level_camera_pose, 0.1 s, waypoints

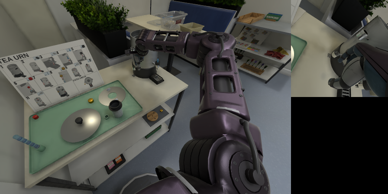R -48 354 566, -1 100 -1, -32 0 95, 29, tips 12 11 104, 13 67 106, 6 36 62, -8 34 55, -18 33 50. Base. Head -37 48. Camera 527, 0 74 67, 100 0 0
R488589392499600499468500595029t500500500i500500500m500500500r500500500l500500500 B500500500 E500500

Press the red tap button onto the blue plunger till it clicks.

R474598393502600501455500589029l500500499 E501500
